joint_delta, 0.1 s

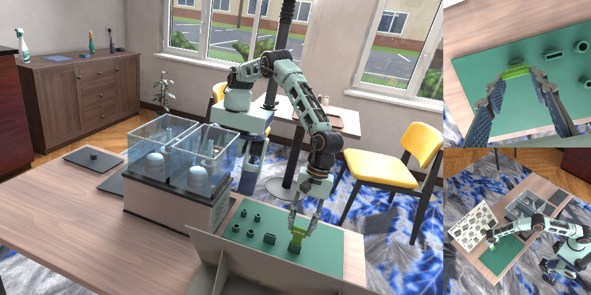R joints -35 63 10 58 -16 56 49, 557 421 108, 10 -1 -99, -1 -100 1, 45. Torso joints 349. Base. Camera 1327 389 691, -85 -29 -44, -37 92 11

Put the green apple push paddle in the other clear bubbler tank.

R500495500501501504499490 B500500500
